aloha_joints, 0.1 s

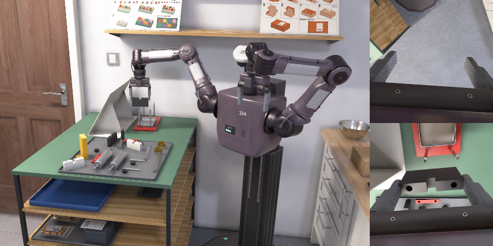R joints 14 142 -59 74 -71 57 8, 136 -717 210, 0 0 -100, -67 74 0, 96. L joints 8 146 29 111 82 115 -62, 259 164 384, 0 0 -100, 0 100 0, 110. Torso joints 632. Base. Camera 1413 961 779, -66 -67 -33, -72 70 2
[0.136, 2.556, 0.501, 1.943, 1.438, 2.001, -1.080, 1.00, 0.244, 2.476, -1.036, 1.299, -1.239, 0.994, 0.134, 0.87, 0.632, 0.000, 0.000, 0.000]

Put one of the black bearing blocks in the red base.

[0.137, 2.555, 0.502, 1.944, 1.437, 2.001, -1.080, 1.00, 0.280, 2.486, -1.064, 1.322, -1.235, 0.978, 0.124, 0.78, 0.632, 0.000, 0.000, 0.000]
